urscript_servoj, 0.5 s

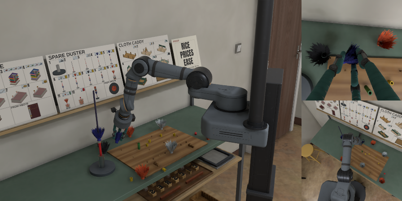R joints 9 -12 73 90 71 -23 99, 729 -91 79, 43 -29 -86, 26 -87 42, 38. Torso joints 936. Base. Camera -136 1270 888, 40 -85 -35, -91 -41 -4
servoj([0.1619, -0.2096, 1.2710, 1.5687, 1.2385, -0.3960, 1.7353])
rq_move(180)
set_torso([0.936])
set_base([0.000, 0.000, 0.0000])

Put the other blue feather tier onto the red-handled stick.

servoj([0.0999, -0.0933, 1.1600, 1.7083, 1.0806, -0.2026, 1.1154])
rq_move(188)
set_base([0.000, 0.000, -0.0001])
